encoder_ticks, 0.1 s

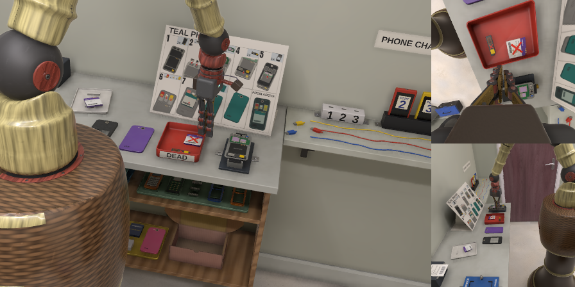R joints 26 28 38 86 -1 28 -106, 540 -248 87, 0 -1 -100, 99 -15 0, 2. Torso joints 373. Base. Camera -696 -459 831, 84 12 -53, 20 -98 9
2342,2362,2477,3023,2038,2372,840,2,373,0,0,2048

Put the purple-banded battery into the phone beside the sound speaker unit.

2277,2357,2479,3029,2049,2367,960,40,373,0,0,2048
